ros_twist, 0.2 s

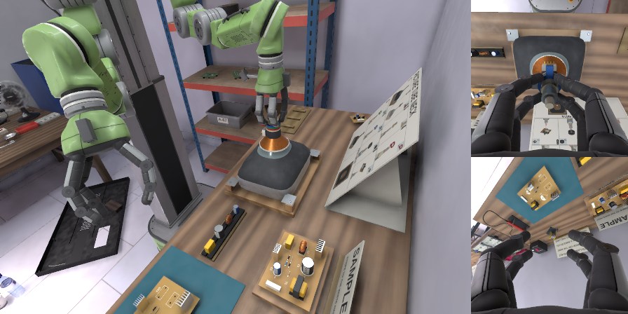R 486 -493 288, 43 -31 -85, 59 81 0, 60, tips 18 -38 147, 18 38 147, -18 38 147, -18 -38 147. L 548 -49 219, 0 1 -100, 2 100 1, 15, tips 19 14 146, 18 -17 146, -18 -16 146, -18 16 146. Base. Camera 813 -612 557, -48 65 -59, 85 51 -13

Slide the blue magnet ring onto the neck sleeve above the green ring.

right_twist: {linear: {x: 0.000, y: 0.000, z: 0.000}, angular: {x: 0.00, y: 0.00, z: 0.00}}
right_gripper: {position: 0.059}
right_thumb: {thumb_x: 0.000, thumb_y: 0.000, thumb_z: 0.000}
right_index: {index_x: 0.000, index_y: 0.000, index_z: 0.000}
right_middle: {middle_x: 0.000, middle_y: 0.000, middle_z: 0.000}
right_ring: {ring_x: 0.000, ring_y: 0.000, ring_z: 0.000}
left_twist: {linear: {x: 0.000, y: -0.002, z: 0.002}, angular: {x: 0.00, y: 0.00, z: 0.00}}
left_gripper: {position: 0.043}
left_thumb: {thumb_x: 0.000, thumb_y: 0.045, thumb_z: 0.002}
left_index: {index_x: 0.000, index_y: -0.043, index_z: 0.006}
left_middle: {middle_x: 0.000, middle_y: -0.041, middle_z: 0.003}
left_ring: {ring_x: 0.000, ring_y: 0.049, ring_z: 0.006}
cmd_vel: {linear: {x: 0.000, y: 0.000}, angular: {z: 0.00}}
